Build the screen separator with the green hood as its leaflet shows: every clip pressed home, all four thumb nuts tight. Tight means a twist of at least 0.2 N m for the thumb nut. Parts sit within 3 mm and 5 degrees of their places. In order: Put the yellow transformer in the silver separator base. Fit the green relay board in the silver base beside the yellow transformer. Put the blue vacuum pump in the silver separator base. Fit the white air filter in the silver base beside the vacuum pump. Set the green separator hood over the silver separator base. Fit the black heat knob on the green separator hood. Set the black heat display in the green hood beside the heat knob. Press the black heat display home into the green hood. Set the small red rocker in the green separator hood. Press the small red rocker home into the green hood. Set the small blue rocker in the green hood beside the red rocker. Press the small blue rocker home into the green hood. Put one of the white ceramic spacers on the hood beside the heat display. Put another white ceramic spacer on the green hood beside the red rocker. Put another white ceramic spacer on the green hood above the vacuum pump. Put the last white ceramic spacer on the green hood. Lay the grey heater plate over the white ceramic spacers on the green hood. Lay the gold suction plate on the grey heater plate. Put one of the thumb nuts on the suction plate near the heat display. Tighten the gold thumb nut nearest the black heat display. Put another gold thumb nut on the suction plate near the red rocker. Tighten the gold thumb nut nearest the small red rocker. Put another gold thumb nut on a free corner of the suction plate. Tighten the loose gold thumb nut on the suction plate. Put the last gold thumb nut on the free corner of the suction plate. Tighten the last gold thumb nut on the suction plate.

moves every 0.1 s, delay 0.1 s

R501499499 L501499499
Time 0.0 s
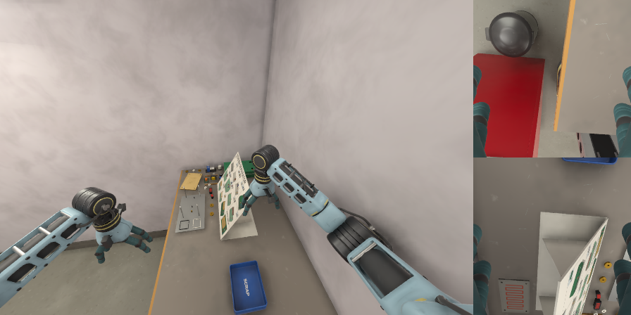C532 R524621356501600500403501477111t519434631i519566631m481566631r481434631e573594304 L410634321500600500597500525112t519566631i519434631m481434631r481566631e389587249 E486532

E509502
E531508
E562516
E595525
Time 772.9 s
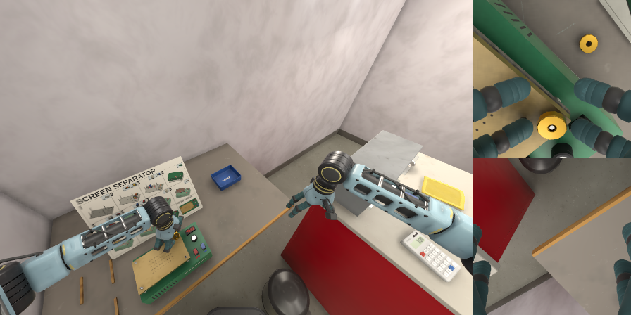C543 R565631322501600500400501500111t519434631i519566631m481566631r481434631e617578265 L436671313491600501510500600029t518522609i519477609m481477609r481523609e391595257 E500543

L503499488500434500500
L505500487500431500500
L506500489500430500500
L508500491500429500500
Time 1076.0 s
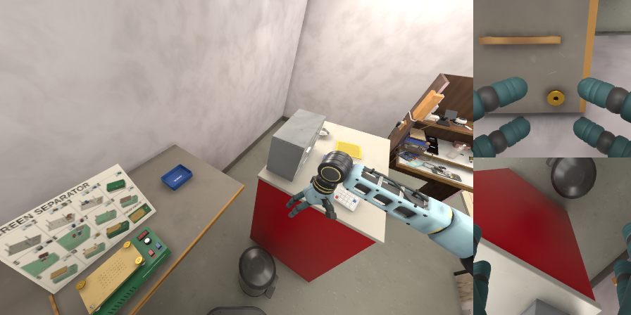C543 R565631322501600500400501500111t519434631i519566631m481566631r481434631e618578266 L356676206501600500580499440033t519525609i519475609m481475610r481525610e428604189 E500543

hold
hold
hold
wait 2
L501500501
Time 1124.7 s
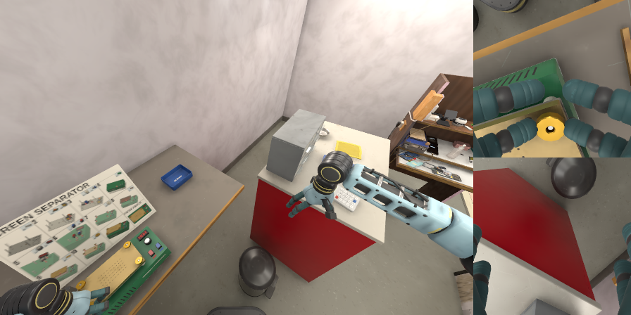C543 R565631322501600500400501500111t519434631i519566631m481566631r481434631e617578266 L391671257505600492411501454011t519514607i519487606m481481609r481516609e409595190 E500543

L490500500500565501500e498498500
L490500502500565501500e497498500
L491499503500565500500e488490500
L492499504500560500500
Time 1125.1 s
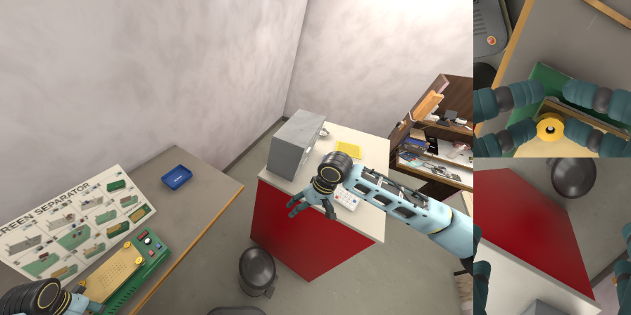C543 R565631322501600500400501500111t519434631i519566631m481566631r481434631e617578266 L388672257498600491403500525011t519514607i519487606m481481609r481516609e408594190 E500543

L494499504500550500500
L496499503500536500500
hold
L499499500500509500500
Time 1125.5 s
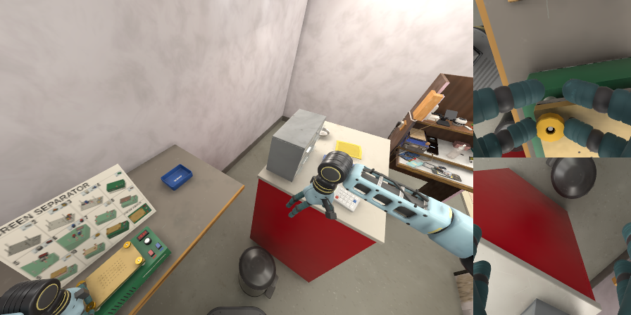C543 R565631322501600500400501500111t519434631i519566631m481566631r481434631e618578266 L386671258493600494434500575011t519514607i519487606m481481609r481516609e402589191 E500543

hold
hold
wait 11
Lt500503501i500497501m500502498r500498498
Lt500506502i500493503m500499500r500503500
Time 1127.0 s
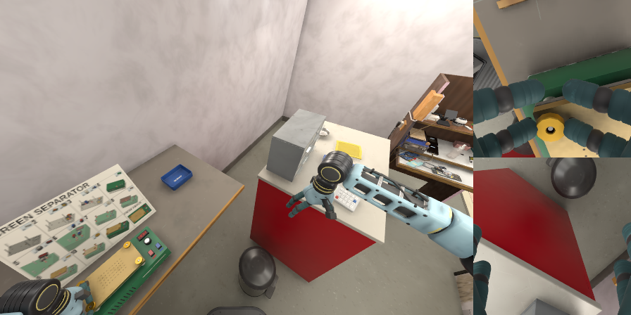C543 R565631322501600500400501500111t519434631i519566631m481566631r481434631e617578266 L385671258493600494440500580012t519515607i519487606m481481609r481516609e401588191 E500543

Lt500507502i500491503m500497500r500506500
Lm500497500r500506500
hold
hold
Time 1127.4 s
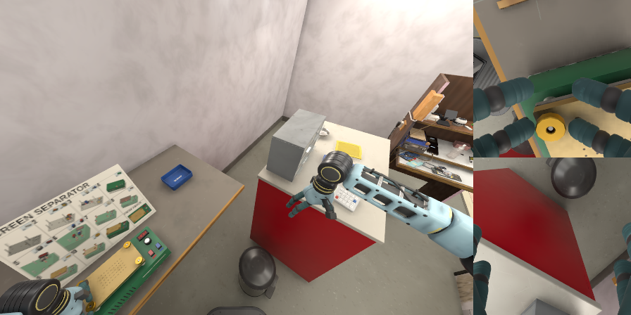C543 R565631322501600500400501500111t519434631i519566631m481566631r481434631e617578266 L385671258493600494440500580026t519521609i519479609m481478609r481522609e401588191 E500543

Lt500501500
L501500499501497500500i500499500
L502499497501487500500e510508498
L504499496500474500500r500499500
L507499494500457500500
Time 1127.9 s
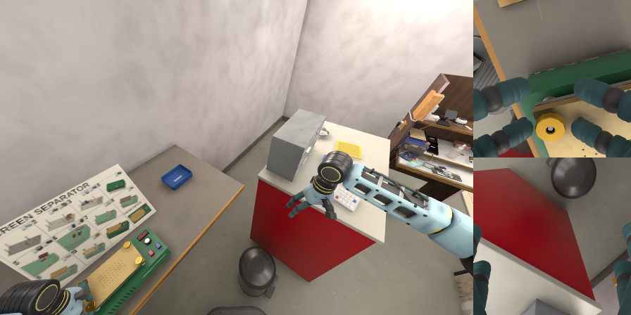C543 R565631322501600500400501500111t519434631i519566631m481566631r481434631e618578266 L385671258493600494434500575029t519523609i519478609m481477609r481523609e403590190 E500543

L509499494500443500500e531528499
L511500495500435500500
L512501496499432500500
L512501499499431500500e540533509
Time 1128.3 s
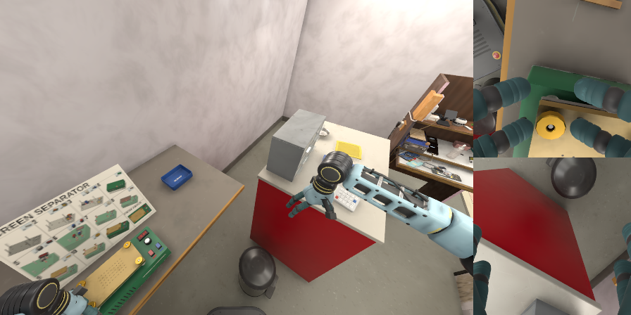C543 R565631322501600500400501500111t519434631i519566631m481566631r481434631e617578266 L388671257498600492403500523029t519523609i519477609m481477609r481522609e414599190 E500543

L512501501499430500500
L511501503500430500500
L511501505500430500500
L509500507500431500500e541527524
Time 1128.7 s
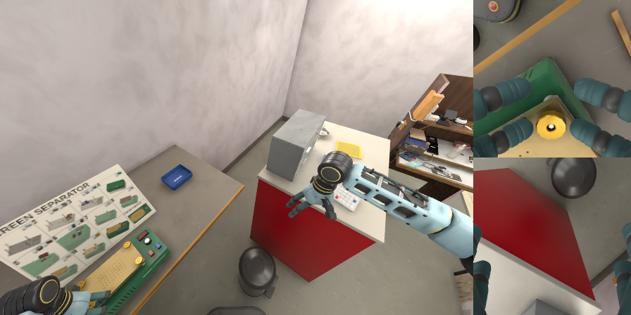C543 R565631322501600500400501500111t519434631i519566631m481566631r481434631e617578266 L391671257505600493415500447029t519523609i519477609m481477609r481522609e427609195 E500543

L507500509500431500500
L505500510499431499500
L503500510499430499500
L501500510499430500500
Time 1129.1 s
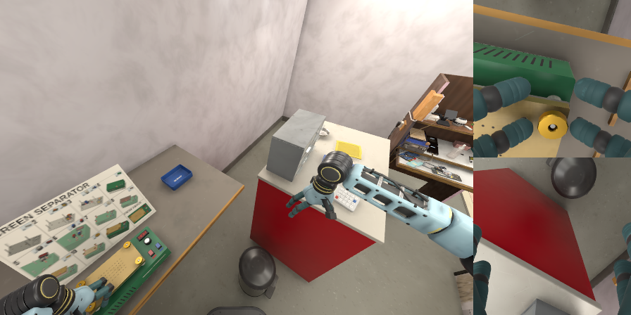C543 R565631322501600500400501500111t519434631i519566631m481566631r481434631e617578266 L393671260509600497467500405029t519523609i519477609m481477609r481522609e436615201 E500543

L499501510500430500500
L497501509500431500500e527510528
L495500508500431500500e518506519
L493500507499431500500e511503512
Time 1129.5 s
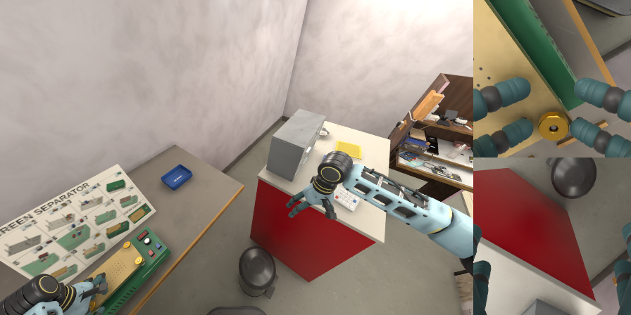C543 R565631322501600500400501500111t519434631i519566631m481566631r481434631e617578266 L393671263509599505552500415029t519523609i519477609m481477609r481522609e448620213 E500543

L491500505499430500500e506501506
L489500503500430500500e504500503
L489500502500430501500e505501504
L488500500500430501500e504501504
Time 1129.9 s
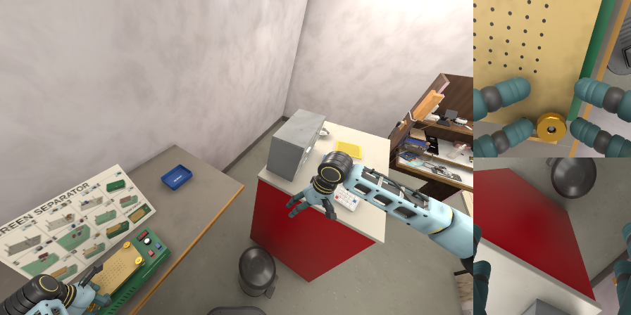C543 R565631322501600500400501500111t519434631i519566631m481566631r481434631e617578266 L390672265503600509597499477029t519523609i519477609m481477609r481522609e450621215 E500543

L488499498500430501500e505501506
L489499495500430500500e504501505
L490500494500430500500e503501503
L491500492500430500500e502501503
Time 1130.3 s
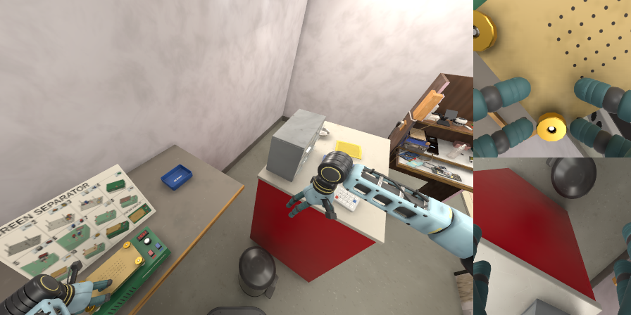C543 R565631322500600500400500500111t519434631i519566631m481566631r481434631e617578266 L387671265496600508590500544029t519523609i519477609m481477609r481522609e451621217 E500543

L493500491500434501500e502500503
L495500491500444501500e503500503
L497500492500457501500e502500502
L498501494500474500500
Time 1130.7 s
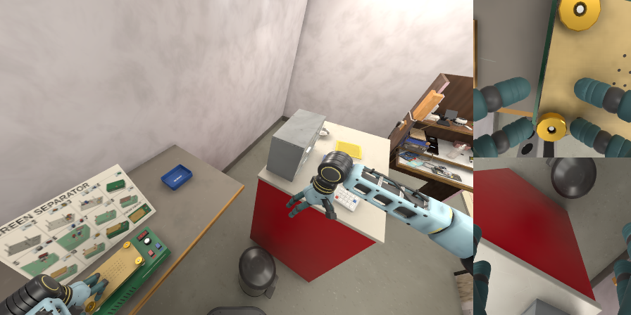C543 R565631322501600500400501500111t519434631i519566631m481566631r481434631e617578266 L385671262492600504537500593029t519523609i519477609m481477609r481522609e452621218 E500543

L499500497500487500500
hold
L500500499
hold
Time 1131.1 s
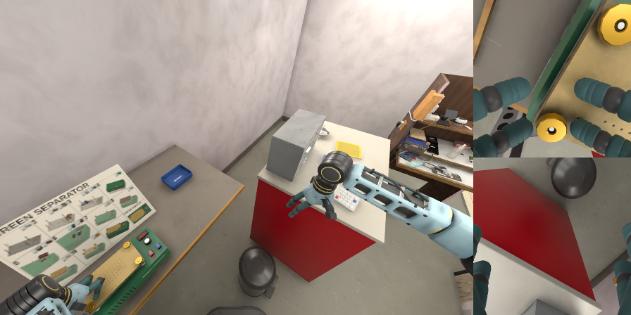C543 R565631322500600500400500500111t519434631i519566631m481566631r481434631e617578266 L384671261491600502514500599029t519523609i519477609m481477609r481522609e452621218 E500543

Lt500498500i500502500m500502500r500497500
Lt500495500i500505500m500505500r500495500
Lr500495500
Lt500495500i500505500m500505500r500495500
Lt500495500i500505500m500500501r500500499
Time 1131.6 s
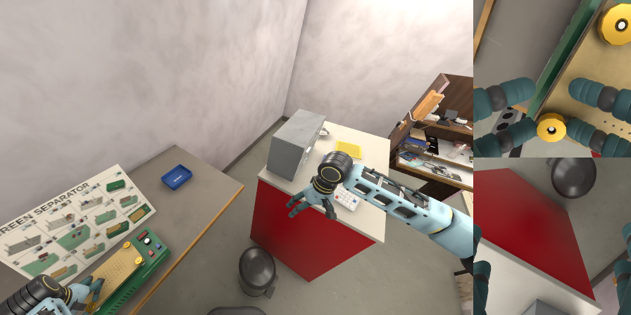C543 R565631322500600500400500500111t519434631i519566631m481566631r481434631e617578266 L384672261491600502514500599020t519518609i519481609m481481609r481518610e452621218 E500543

Lt500497500i500503500m500501500r500499499
Lt500500499i500502499m500503498r500496498
Lt500500498i500503497m500506496r500493496
hold
Lt500499499m500505497r500494497
Lr500495497
hold
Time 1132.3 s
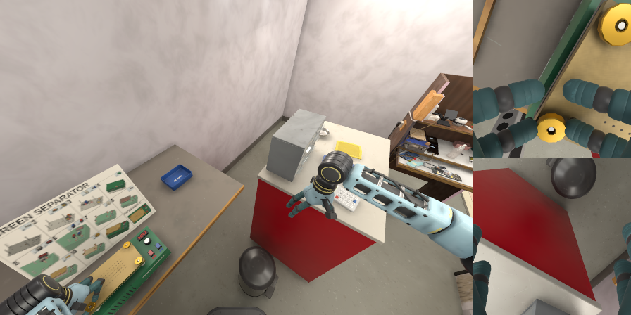C543 R565631322501600500400501500111t519434631i519566631m481566631r481434631e617578266 L384672261491600501514500599011t519514607i519487606m481482609r481517609e452621218 E500543

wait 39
L500499500500507500500
L501499502500518500500
L502499504500533500500e486496480
L503500506500548500500
L505500507501558500500
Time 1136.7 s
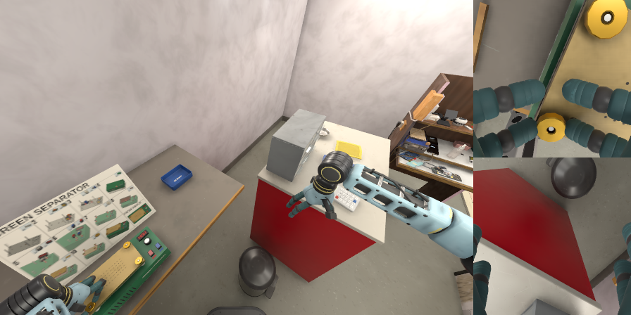C543 R565631322500600500400500500111t519434631i519566631m481566631r481434631e617578266 L385672262491600503536500593011t519514607i519487606m481482609r481517609e449620213 E500543

L507500507501563499500
L508500506501564499500
L509500504500565499500e465484470
L510499503500565499500
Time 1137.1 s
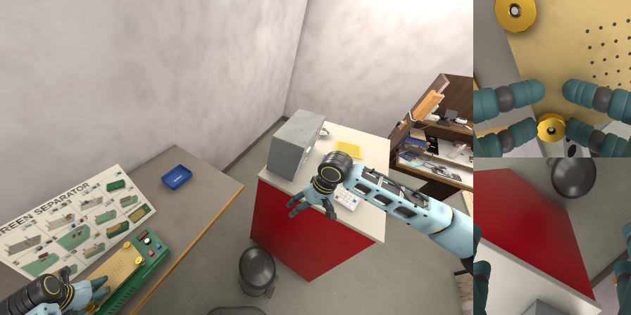C543 R565631322500600500400500500111t519434631i519566631m481566631r481434631e617578266 L387672265495600508587500549011t519514607i519487606m481482609r481517609e440616204 E500543

L510499501500566499500
L510499498501566499500
L510499496501566499500
L509499495500566499500
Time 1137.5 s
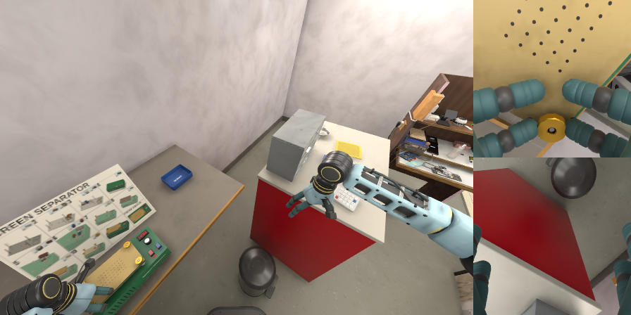C543 R565631322500600500400500500111t519434631i519566631m481566631r481434631e617578266 L390672266501600509598501478011t519514607i519487606m481482609r481517609e428610196 E500543

L509499493500566499500
L507499491500566499500
L506499490500565499500
L504499489500565499500
